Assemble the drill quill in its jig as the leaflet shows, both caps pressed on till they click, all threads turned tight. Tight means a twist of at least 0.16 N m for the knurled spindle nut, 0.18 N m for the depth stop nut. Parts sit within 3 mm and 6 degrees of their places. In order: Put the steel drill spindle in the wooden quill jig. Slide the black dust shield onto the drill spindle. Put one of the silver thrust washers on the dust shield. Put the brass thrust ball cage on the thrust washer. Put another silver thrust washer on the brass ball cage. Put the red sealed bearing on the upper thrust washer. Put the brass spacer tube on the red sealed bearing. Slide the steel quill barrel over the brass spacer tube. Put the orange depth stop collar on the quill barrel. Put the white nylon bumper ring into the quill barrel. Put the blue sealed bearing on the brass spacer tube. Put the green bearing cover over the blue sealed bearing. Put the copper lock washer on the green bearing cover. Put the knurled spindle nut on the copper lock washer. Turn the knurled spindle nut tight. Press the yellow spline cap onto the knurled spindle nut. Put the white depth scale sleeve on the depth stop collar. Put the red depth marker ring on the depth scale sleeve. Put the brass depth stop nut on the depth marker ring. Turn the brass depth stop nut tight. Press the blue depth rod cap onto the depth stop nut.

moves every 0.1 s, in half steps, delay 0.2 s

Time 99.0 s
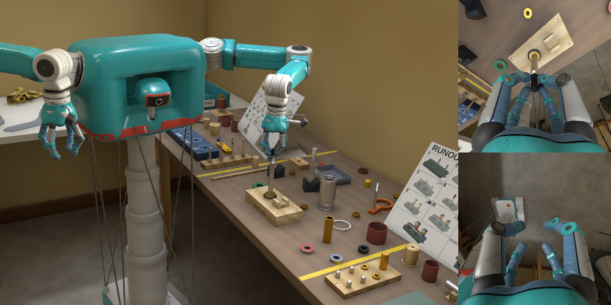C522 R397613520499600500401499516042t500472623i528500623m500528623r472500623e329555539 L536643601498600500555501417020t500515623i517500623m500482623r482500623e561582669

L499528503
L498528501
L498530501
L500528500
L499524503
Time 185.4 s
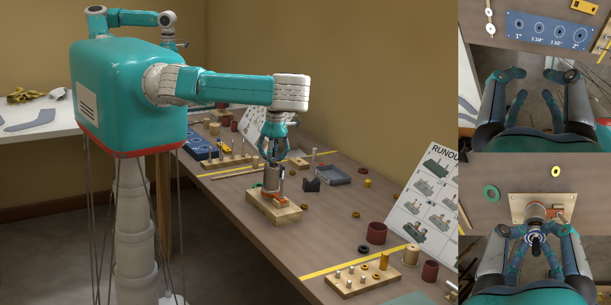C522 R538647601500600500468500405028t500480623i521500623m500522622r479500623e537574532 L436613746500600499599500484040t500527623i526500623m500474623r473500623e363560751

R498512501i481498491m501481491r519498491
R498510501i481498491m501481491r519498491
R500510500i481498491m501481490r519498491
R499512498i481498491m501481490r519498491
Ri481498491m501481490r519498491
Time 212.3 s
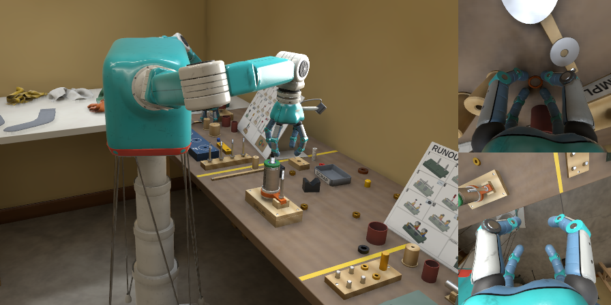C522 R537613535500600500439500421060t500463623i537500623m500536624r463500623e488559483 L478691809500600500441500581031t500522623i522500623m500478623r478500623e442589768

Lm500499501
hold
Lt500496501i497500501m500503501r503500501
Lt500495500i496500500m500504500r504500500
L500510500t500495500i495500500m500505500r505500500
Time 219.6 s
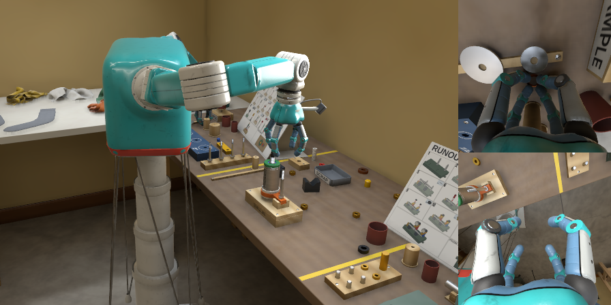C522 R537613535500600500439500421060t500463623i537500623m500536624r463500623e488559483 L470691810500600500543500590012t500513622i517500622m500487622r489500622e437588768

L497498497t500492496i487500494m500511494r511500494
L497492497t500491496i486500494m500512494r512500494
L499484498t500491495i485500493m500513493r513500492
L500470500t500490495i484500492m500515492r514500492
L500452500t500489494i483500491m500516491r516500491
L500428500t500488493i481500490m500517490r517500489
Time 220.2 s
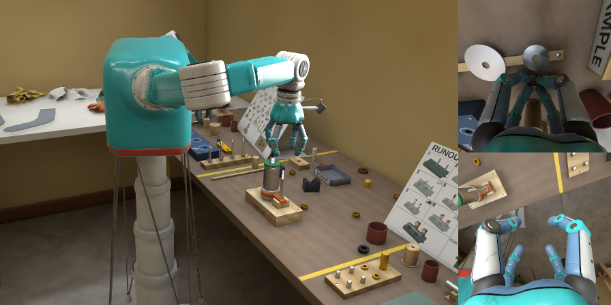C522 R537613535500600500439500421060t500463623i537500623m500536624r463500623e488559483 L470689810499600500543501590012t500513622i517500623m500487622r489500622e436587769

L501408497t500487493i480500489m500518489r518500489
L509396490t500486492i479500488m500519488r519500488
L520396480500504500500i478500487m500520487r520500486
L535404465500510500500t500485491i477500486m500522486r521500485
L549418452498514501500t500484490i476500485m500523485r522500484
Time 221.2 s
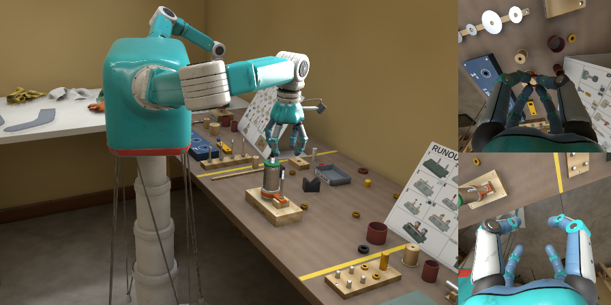C522 R537613535500600500439500421060t500463623i537500623m500536624r463500623e488559483 L487649794499600500555500584012t500513622i517500623m500487622r489500622e429562766

L576460429499516498500t500479486i470500479m500529478r528500478
L574460430497516499500i469500478m500529477r529500477
L574460430498516501500t500478485i468500477m500530476r530500476e551516502
L574458430500516500500t500477484i467500475m500531475r531500474e559520500
L575458428500516500500t500477483i466500474m500532474r532500473e562520497
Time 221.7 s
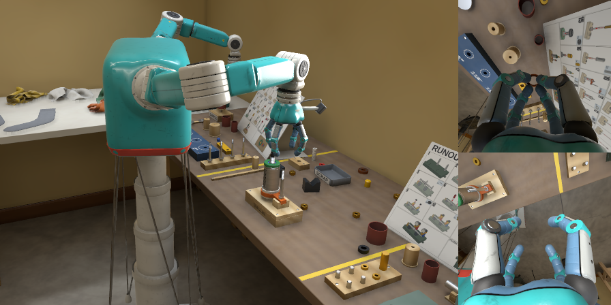C522 R537613535500600500439500421060t500463623i537500623m500536624r463500623e488559483 L508639775499600499567501574012t500513622i517500623m500487622r489500622e437566767

L573460428500516500500
L574458430500516500500
L574458430500516500500
L574460430499516498500
L574460430499516498500
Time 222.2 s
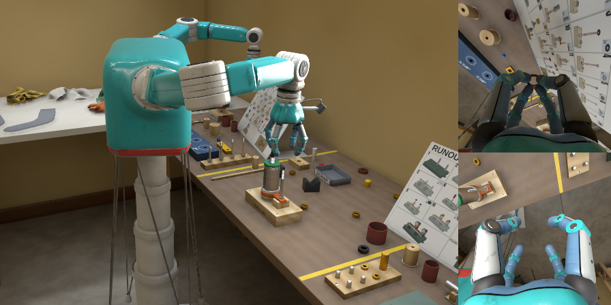C522 R537613535500600500439500421060t500463623i537500623m500536624r463500623e488559483 L526629758499600500576501564012t500513622i517500623m500487622r489500622e454571766

L572460431500514500500
L565462439500514500500
L555468447500512500500
L540476461500508500500
L525484473499506498500
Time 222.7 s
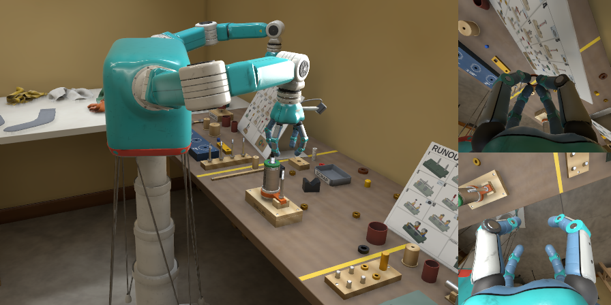C522 R538613535500600500439500421060t500463623i537500623m500536624r463500623e488559483 L548618739499600500585501552012t500513622i517500623m500487622r489500622e476573757

L513490485499504498500
hold
hold
hold
B500500495
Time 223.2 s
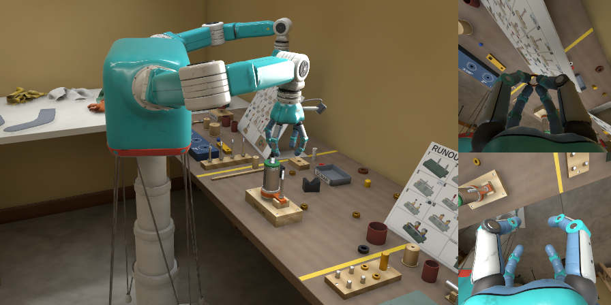C522 R537613535500600500439500421060t500463623i537500623m500536624r463500623e488559483 L553615733500600500587501549012t500513622i517500623m500487622r489500622e483572752

B499500482
B497500463
R494496496 L498496496 B496499448
B496498442
B496496442
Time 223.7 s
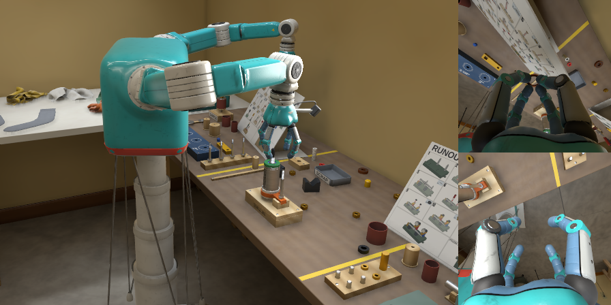C522 R531613529500600500433500425060t500463623i537500623m500536624r463500623e480559482 L559615726500600499591501543012t500513622i517500623m500487622r489500622e489572750

L502500499 B497494450
L498498501 B498493467
hold
R502498504 L496498506
hold
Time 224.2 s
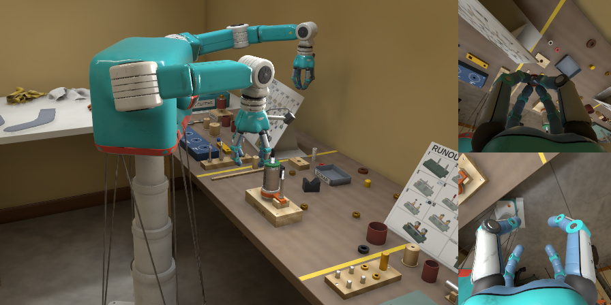C522 R514613517500600500423500436060t500463623i537500623m500536624r463500623e454559478 L573615707499600500596501528012t500513622i517500623m500487622r489500622e509572741

hold
R497498499 L499496498
hold
hold
hold
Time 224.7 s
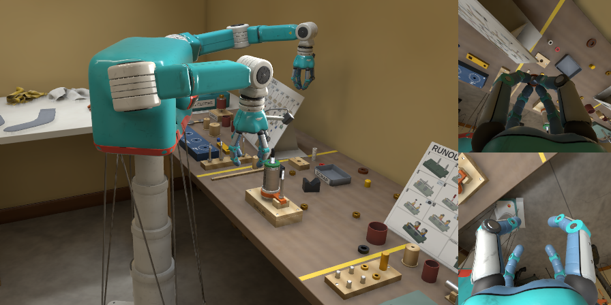C522 R513613517500600500423500437060t500463623i537500623m500536624r463500623e453559478 L573615707500600500596501528012t500513622i517500623m500487622r489500622e509572741

hold
L492500482500504500500 B500500500
L485502461500506500500
L474506435500510500500
L470508417500514500500
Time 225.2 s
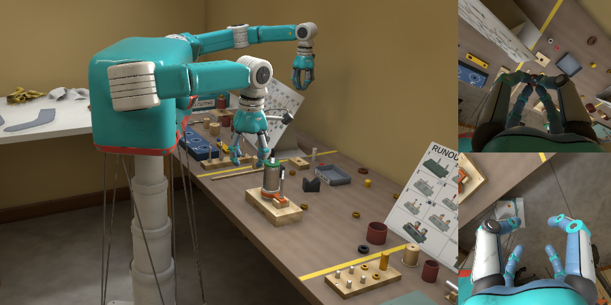C522 R513613517500600500423500437060t500463623i537500623m500536624r463500623e453559478 L571616704499600500597501526012t500513622i517500623m500487622r489500622e509572741

L469512404500516500500
L466512399500516500500
L461512397500518500500
L462510399500518500500
L464512398500516500500
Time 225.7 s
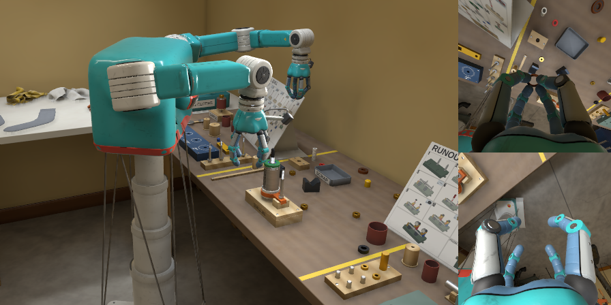C522 R513613517500600500423500437060t500463623i537500623m500536624r463500623e453559478 L564619681499600500599500513012t500513622i517500623m500487622r489500622e514574735

L464512398498516501500
L464512398498518501500
L464510398500518500500
L463510396500516500500
L464512398500516500500
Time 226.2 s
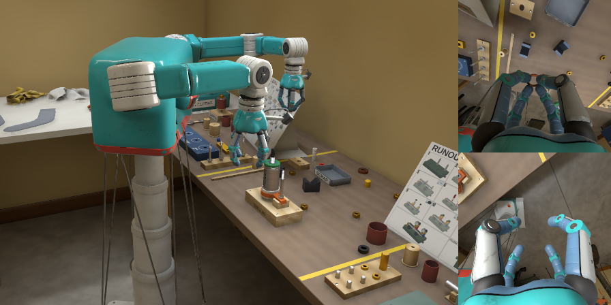C522 R513613517500600500423500437060t500463623i537500623m500536624r463500623e453559478 L554623653499600500600501496012t500513622i517500623m500487622r489500622e522577720

L462512399498518501500
L461512397498518501500
L463512396499516498500
L464510398499516498500
L466510408500516500500
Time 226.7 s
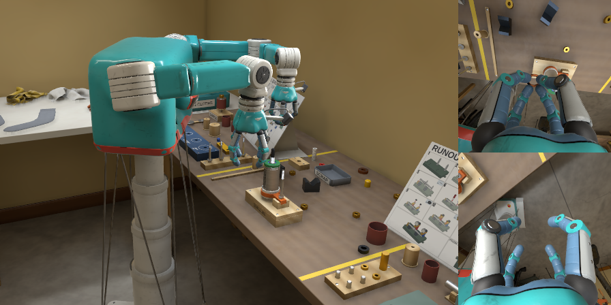C522 R513613517500600500423500437060t500463623i537500623m500536624r463500623e453559478 L544627626499600500598501481012t500513622i517500623m500487622r489500622e527579699

L470508421500514500500
L477506438500510500500
L483504455500508500500
L488502473
L494498485497502499500
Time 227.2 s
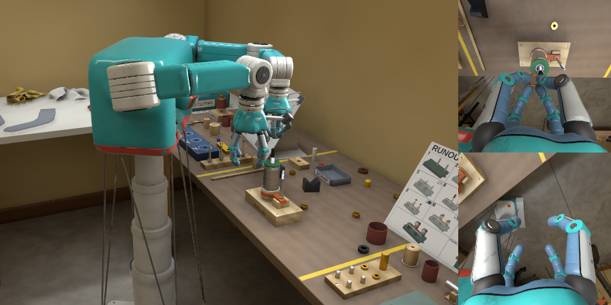C522 R513613517500600500423500437060t500463623i537500623m500536624r463500623e453559478 L537630604499600501595501469012t500513622i517500623m500487622r489500622e527580677

hold
L497498499
hold
hold
hold
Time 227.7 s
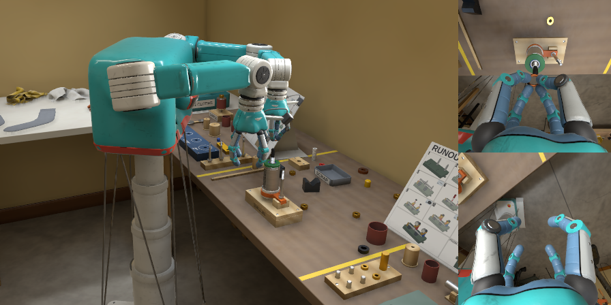C522 R513613517500600500423500437060t500463623i537500623m500536624r463500623e453559478 L536630601499600500595500467012t500513622i517500623m500487622r489500622e526580673

L497512497502500499500
L495526493
L495532493
L497530497
L496528500
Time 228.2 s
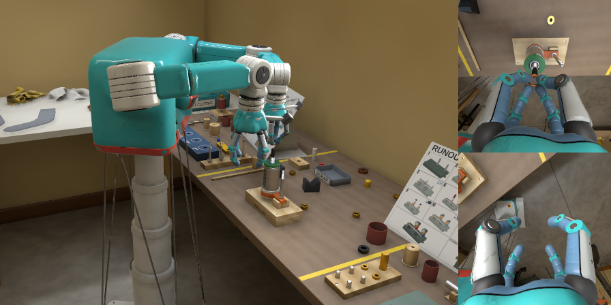C522 R513613517500600500423500437060t500463623i537500623m500536624r463500623e453559478 L536634600500600501595500467012t500513622i517500623m500487622r489500622e526582672

L498528501
L497528499
L498528501
L498526501
L498524501
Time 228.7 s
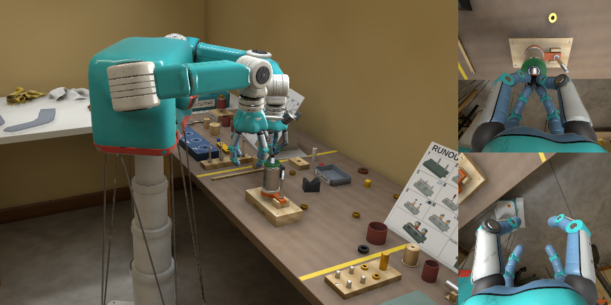C522 R513613517500600500423500437060t500463623i537500623m500536624r463500623e453559478 L535642600500600501594501467012t500513622i517500623m500487622r489500622e525586672

L498520501
L498514501
L498512501
L498510501
L498506501
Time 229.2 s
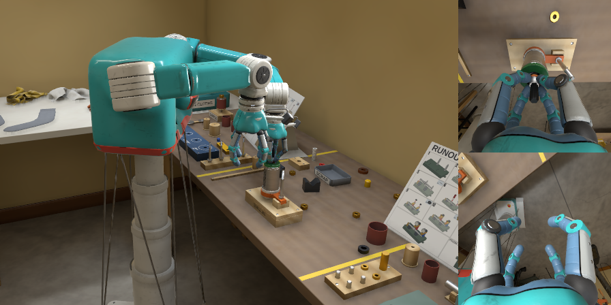C522 R513613517500600500423500437060t500463623i537500623m500536624r463500623e453559478 L535648600500600501595500467012t500513622i517500623m500487622r489500622e525590672

L496504502501500502500
hold
hold
R510498489500494500500t500505500i495500500m500494500r505500500 L496502502t500479486i469500478m500529477r529500477
R525498478500486500500 L496500502t500490493i482500489m500516489r515500489
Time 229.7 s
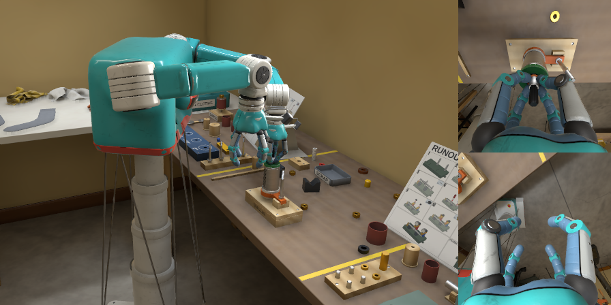C522 R513613517500600500423500437060t500463623i537500623m500536624r463500623e453559478 L535649600499600501595501467012t500513622i517500623m500487622r489500622e525590672

R540498463500480500500t500505500i495500500m500494500 L498498501t500505500i499500499m500497499r496500499
R550498454500474500500t500505500i495500500m500495500r504500500 L498494501t500510501i506500501m500490501r488500501
R552496453499474498500t500505500i495500500r504500500 L496476502t500511502i507500501m500488502r487500502
R547496458499476498500r504500500 L496456502m500491502
R536498467499482498500t500503499i495500498m500494498r504500499 L498432505500502500500t500502501m500496501r496500501
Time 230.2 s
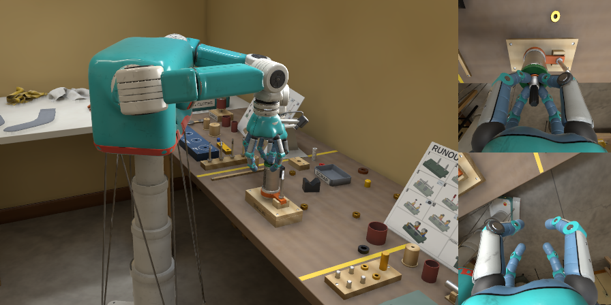C522 R523613509499600500434500425045t500470623i530500623m500529624r469500623e457561478 L535648600499600501595501467023t500519622i518500622m500483622r483500622e525590672

R523498479500486500500t500501500i499500500m500499500r502500500 L499416513500504500500i501500500m500499500
R510496489 L495422544500508500500t500499500
Rt500499501 L493438573500510500500r501500500
Rm500501500 L494458595500512500500
L493474604502514499500
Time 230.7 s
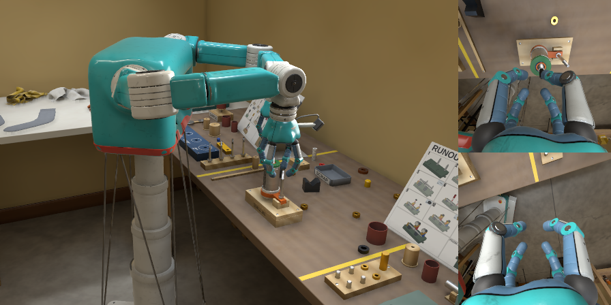C522 R530613502499600501444500417040t500473623i527500623m500527623r473500623e462563479 L535631607499600501593501463033t500523624i523500623m500477623r477500623e526581677

L492482606502514499500
L491480604500514500500
L492480606500514500500
L492482606500514500500
L492480606503514501500
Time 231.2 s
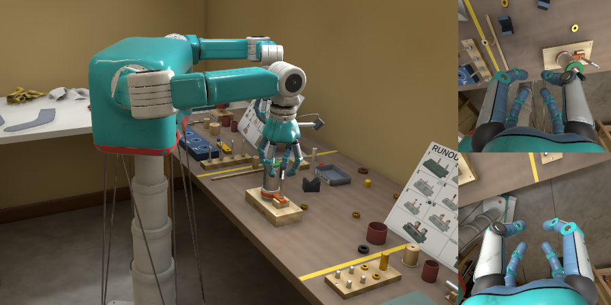C522 R530613502500600500444500417041t500473624i527500623m500527623r473500623e462563479 L533625634500600500588500452032t500523624i523500623m500477623r477500623e527578703

L491480604503514501500
L491480604500514500500
L492480606500514500500
L492480606501512502500
L491480604503512501500
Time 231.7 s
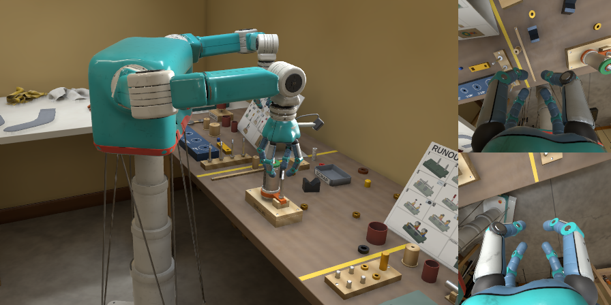C522 R530613502500600500444500417041t500473624i527500623m500527623r473500623e462563479 L532620663500600500581500441032t500523624i523500623m500477623r478500623e517575730

L491480604502514499500
L491480604500514500500
L492482606500514500500
L492482602502514499500
L494482590502512499500
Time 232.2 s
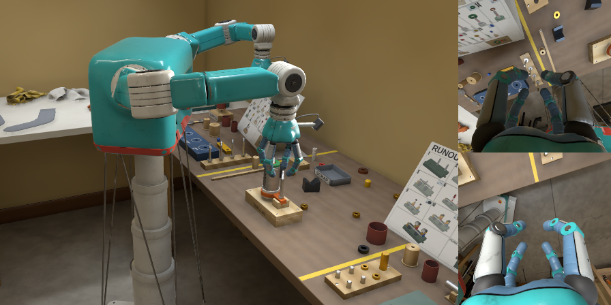C522 R530613502500600500444500417041t500473624i527500623m500527623r473500623e462563479 L530615691500600500573500432032t500523624i523500623m500477623r478500623e497570752

L494484575501510502500
R500498500 L494488557501508502500
L496490541
L498494521500502500500
hold
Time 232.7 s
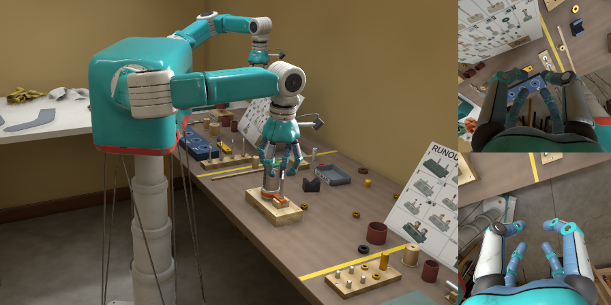C522 R530613502500600500444500417041t500473624i527500623m500527623r473500623e462563479 L529612711500600501566501425032t500523624i523500623m500477623r478500623e478564762

hold
B500500501
B501500508
B504500523
L498498501 B507501540
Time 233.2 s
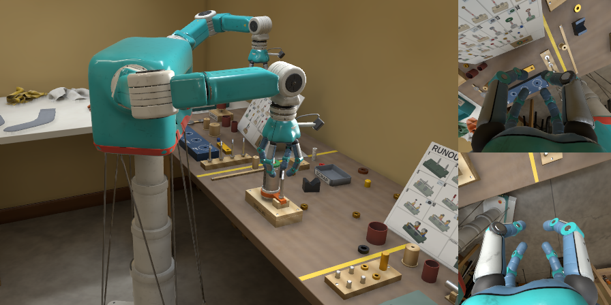C522 R530613502500600500444500417041t500473624i527500623m500527623r473500623e462563479 L529612713500600500566501425032t500523624i523500623m500477623r478500623e476563762

R502498504 L499498503 B509501554
B510503564
L498498501 B512504569
R500498500 B513506567
B512508559
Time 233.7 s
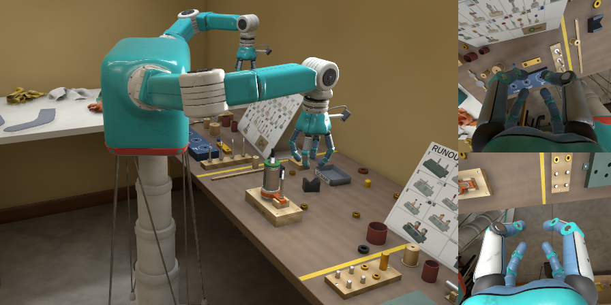C522 R554613520500600500460500408041t500473624i527500623m500527623r473500623e487563484 L515612727500600500578501438032t500523624i523500623m500477623r478500623e458563766

B510510548
B508512533
R497496497 B505514518
L500498500 B501515504
R496496495 L501498497
